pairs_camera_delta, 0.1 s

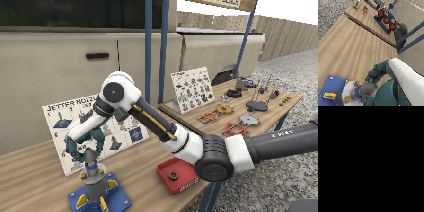R -204 141 452, -5 88 47, -91 15 -38, 26, tips 15 25 124, 25 67 126, 6 67 125, -10 43 56, -22 42 51. Base. Camera 1377, 5 -88 -47

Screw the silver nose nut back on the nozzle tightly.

position x=+0 y=+4 z=+3 rotation rx=-0.3 ry=-0.3 rz=-0.6 grip=-15 thumb thumb_x=+2 thumb_y=+25 thumb_z=-8 index index_x=-2 index_y=-12 index_z=-4 middle middle_x=+0 middle_y=-11 middle_z=-5 ring ring_x=+0 ring_y=+0 ring_z=+0 little little_x=+0 little_y=+0 little_z=+0 | base forward=+0 left=+0 turn_left=+0.0
